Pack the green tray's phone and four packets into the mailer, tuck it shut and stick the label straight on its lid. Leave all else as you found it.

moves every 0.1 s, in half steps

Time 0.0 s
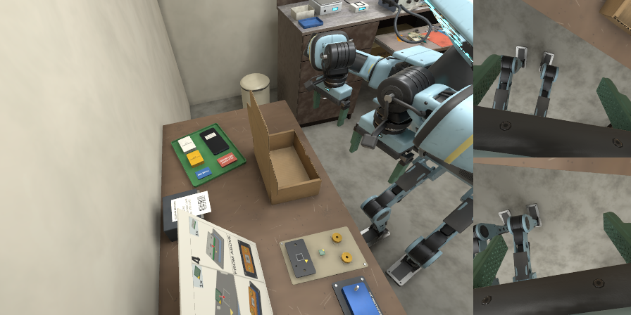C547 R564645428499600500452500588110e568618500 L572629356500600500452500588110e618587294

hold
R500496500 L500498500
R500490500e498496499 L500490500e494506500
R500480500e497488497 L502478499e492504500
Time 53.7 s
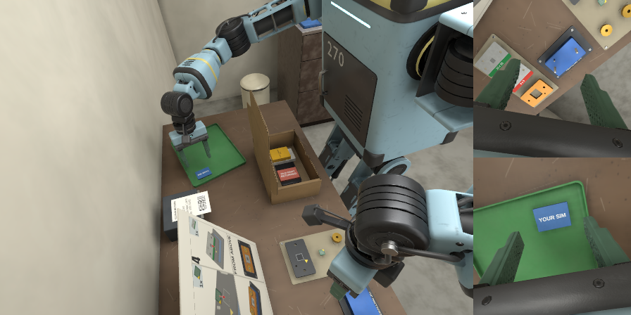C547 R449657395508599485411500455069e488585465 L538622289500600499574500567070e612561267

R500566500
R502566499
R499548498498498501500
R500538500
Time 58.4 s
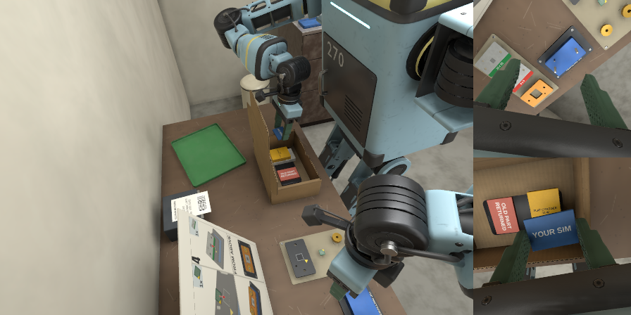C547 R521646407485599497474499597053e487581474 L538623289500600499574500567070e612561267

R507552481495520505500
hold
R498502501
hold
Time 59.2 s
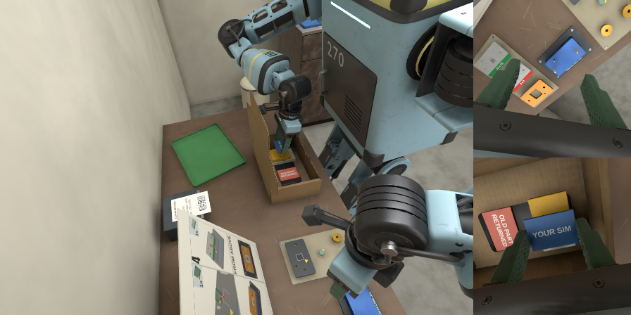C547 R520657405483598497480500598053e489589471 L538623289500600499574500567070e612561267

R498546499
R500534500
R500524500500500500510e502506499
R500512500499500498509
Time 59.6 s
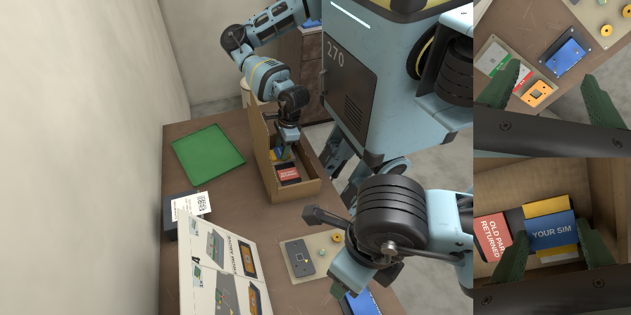C547 R520664405483598497480500598061e490593471 L538622289500600499574500567070e612561267

hold
hold
hold
hold
R500480500
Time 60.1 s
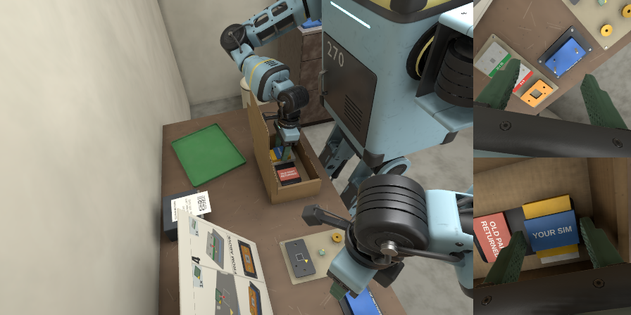C547 R520664405484599496480500598062e490593471 L538623289500600499574500567070e612561267

R500456500
R500438500
R500430500
R500424500e486456495
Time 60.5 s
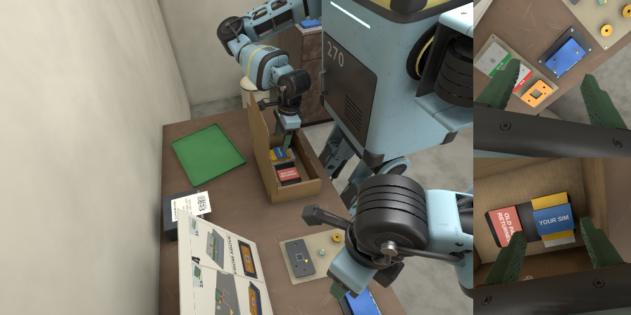C547 R520650405484599496480500598062e488587472 L538622289500600499574500567070e612561267

R500428500e488456493
R500456500501500502500
hold
hold
hold
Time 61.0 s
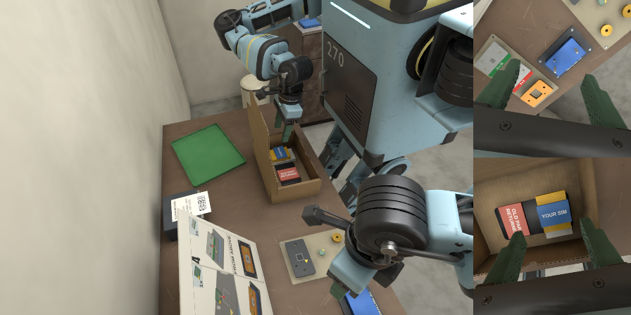C547 R520642405483598496480500598062e487581471 L538623289500600499574500567070e612561267

R500500500 B496501500
B486502500
B473504499
B460506499
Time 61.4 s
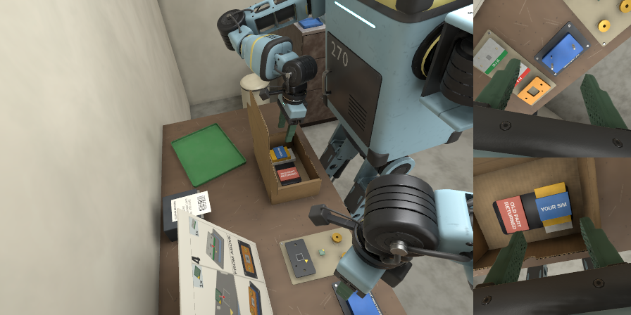C547 R525642405483599496480500598062e493581471 L543623289501600499574500567070e617561267

L509498502501500502500 B449507499
B443507499
B442508498
L500500500 B445508498
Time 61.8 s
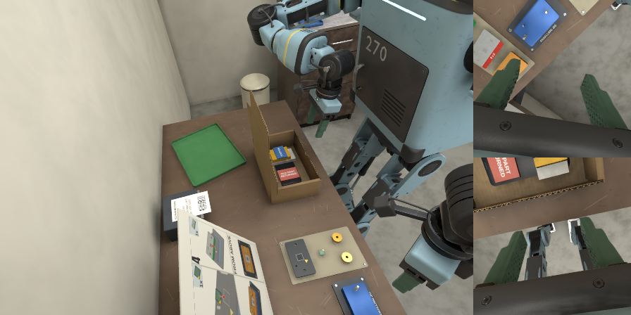C547 R551642407483598496480500598062e517581473 L568622291500600500574500567070e641561269

B450507499
B459505499
B471504499
B485502500
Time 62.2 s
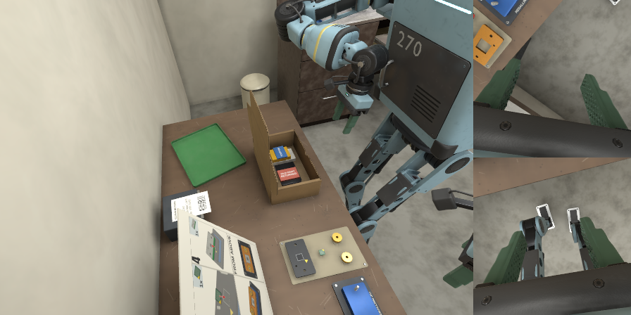C547 R570642409482598496481500598062e536581475 L587622293500600500575501567070e660561270

hold
hold
hold
hold
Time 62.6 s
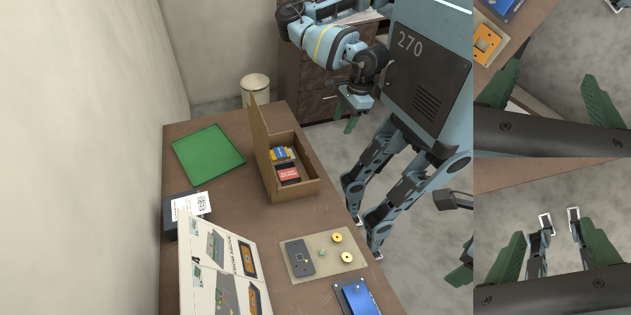C547 R570642409483598496481500598062e537581475 L586623292500600500575500567070e661561270

hold
hold
hold
hold
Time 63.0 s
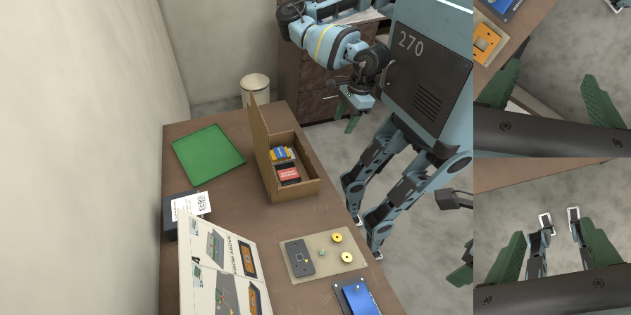C547 R570642409483598496481500598062e537581475 L587623292500600500575500567070e661561270

hold
hold
R468490498498484499500 L476496517502502499500
R437480496495470497500 L451492534502506501500
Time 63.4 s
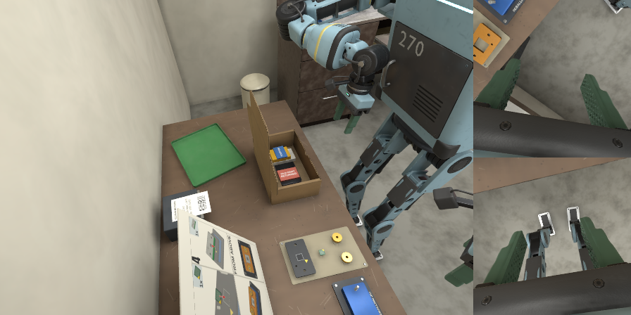C547 R568641408483598495476501597062e537580477 L585622294500600500575500566070e658562270

R425476498493466498500 L441492541502508501500
R430476500493466498500 L443492540505508503500
R432474500493466498500 L444490540505510503500
R434472501491464498500 L444490540505512503500
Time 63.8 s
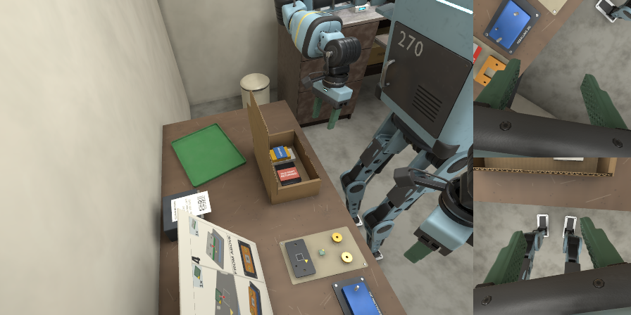C547 R552635408488598486451506587062e537573489 L572620303499600503579499561070e643564269

R433470504491464498500e507470548 L444490538505512503500
R434470508490466501497 L443490540505512505497
R434468510488466501497 L443492540507512504500
R437468513488466501500 L444492540507512502497
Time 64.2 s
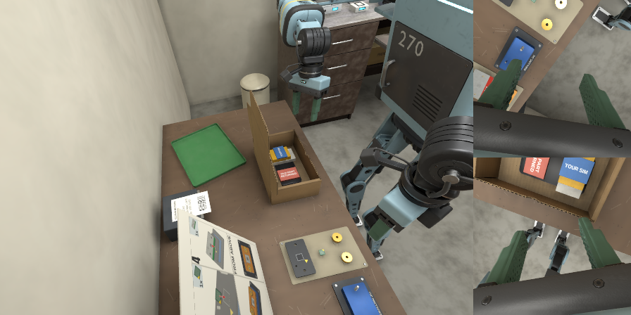C547 R537628410493597476430512570059e539568500 L560618312497600508585498553067e629565270

R438468515488468503500 L444490540505512503500
R439470519486468504494 L444490540505512503494e440498516
R442470522487466506500 L444492540505512503500
R443472526487466506496 L444492540505512505495
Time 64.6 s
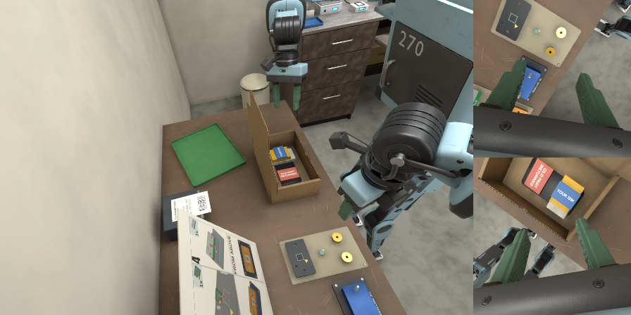C547 R524621414498594466414516549053e542567508 L547616321496599512589498545058e615566274

R446476531485468506500 L444492540505512505500
R447478535486468508497 L444490538507512502494
R448482539486468510500 L444490540507512502500
R451486540486470510500 L444492540505512503500
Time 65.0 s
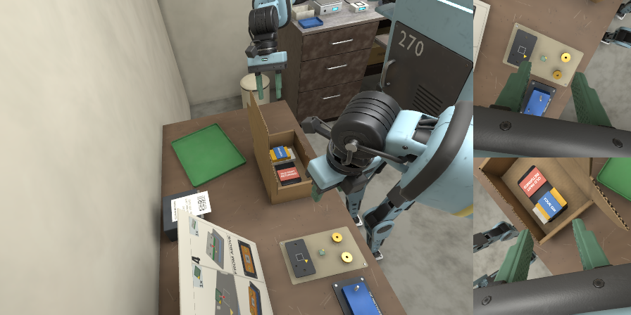C547 R512616422503590456404515525046e545568515 L535614329496598517593498536047e603566279

R453490542486470510500 L444492540505512505500
R453494542486468510500e511506518 L446490539505512505497
R454498544485468512500 L446490539505510503500
R454502544485470512497 L444490540505510503500e452492538
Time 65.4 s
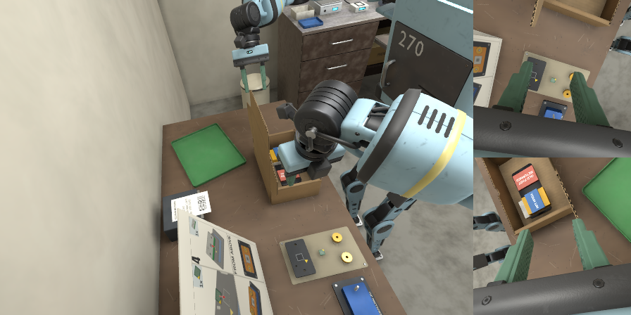C547 R502615431508585448400509500046e547570519 L523612338495598522596499528044e592567287

R456508543487470512497 L444490540505512505500
R459510540489472513500 L448490537505512505500
R475506523492482508500 L469496523
R491502506
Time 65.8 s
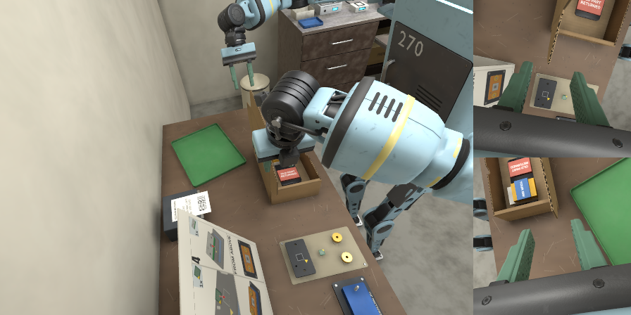C547 R493616440512581442402500480043e548573519 L512610346495597525598500520044e583566295

hold
L501500498
R501504498 L499504502
R501520487 L496528509500502500500
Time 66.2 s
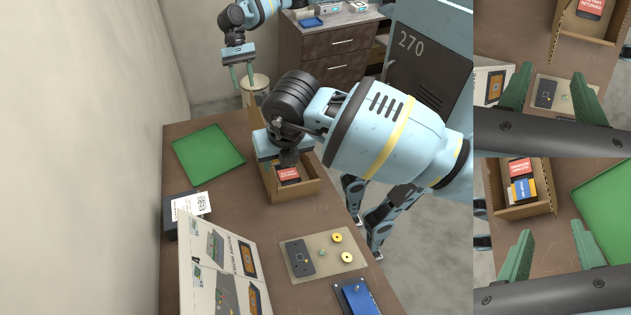C547 R494617439512581442402500480043e548573519 L513611346494597525598500520044e583566295

R503536472500500500495 L496552518500504500494
R503544466 L497562519
R503544466501500502482 L495558518500502500482
R506544467e492514479 L496558516
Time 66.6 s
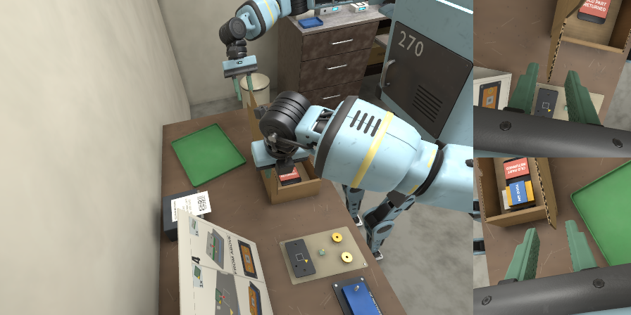C547 R494626433512581442402500480024e546578515 L512623350495597525598500518024e581572297

R507542471500500500500e493512481 L498552515
R504526482 L498530509
L499510502
R500498500 L500500500
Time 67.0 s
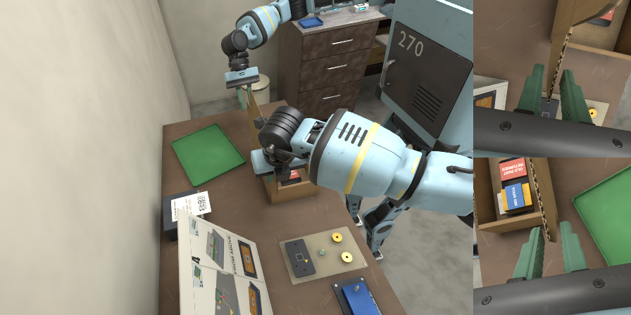C547 R495632428512581442402500480020e545580512 L511630352495597525598500518020e581576299

R502498499500500500480 L502500499500500500480
R500500500
R500500500
hold
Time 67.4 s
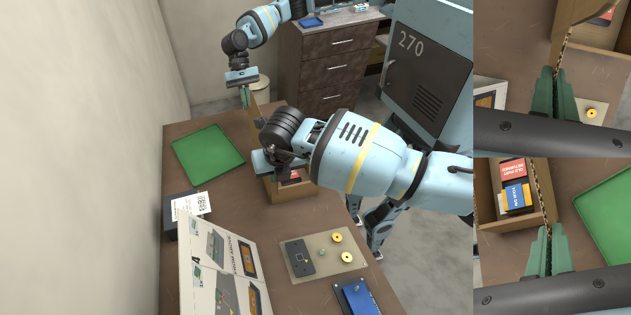C547 R495631428512581442402500480003e545580512 L511630352495597525598500518002e581576299

hold
hold
R509500502501516502500 L507500502501484502500
R519502501499530502500 L514500505501468504500e517494479
R523502502499536502500 L519500507501464504500
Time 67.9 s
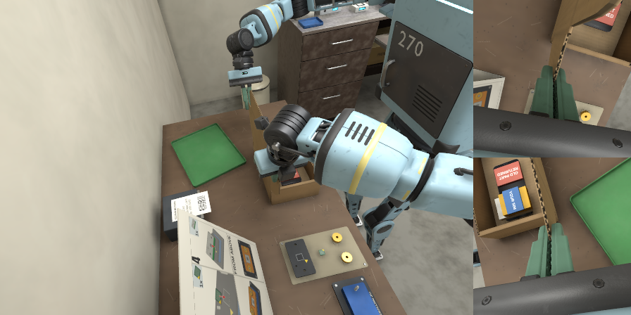C547 R497631429504581441400498491002e548579517 L513630352491597524595501530002e583575297

R525502501499536502500 L519500507501464504500
R523502500499534502500 L515500508501464504500
R522502498498534501500 L515502508501464504500
R524502496498534501500 L515502510501464504500
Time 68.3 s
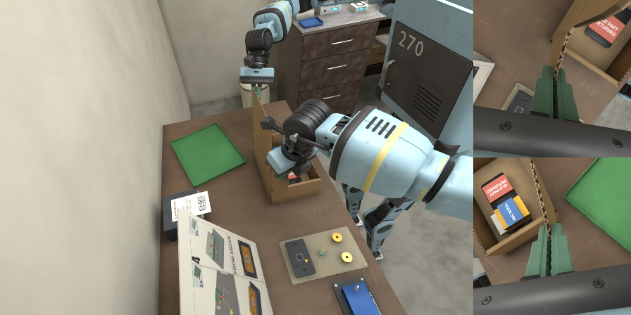C547 R501632429484580442402495519002e553578525 L517630354481596521584504555002e587575293

R524504496498534501500 L515502510501464504500
R523504492496534501500 L513502511501464504500
R522504490496536501500e503504503 L511502511501464504500
R522504490496534499500 L512502513501466504500
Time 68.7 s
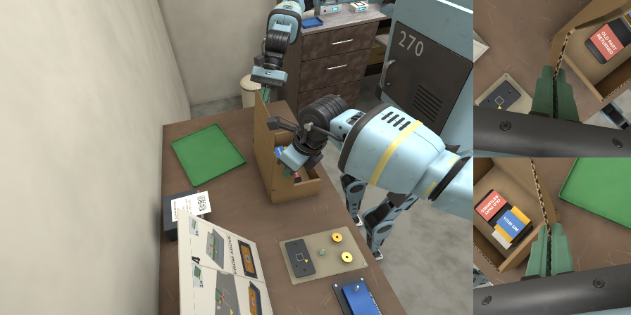C547 R506632428466578447411493546002e555578527 L520631356473595516565506576002e588576291

R522504490496532499500 L512502513501466504500
R519504487496534501500 L512502513503464503500
R519506485496534501500 L510504514503464505500e493502506
R517506485496534499500 L509504516503466505500e492502508
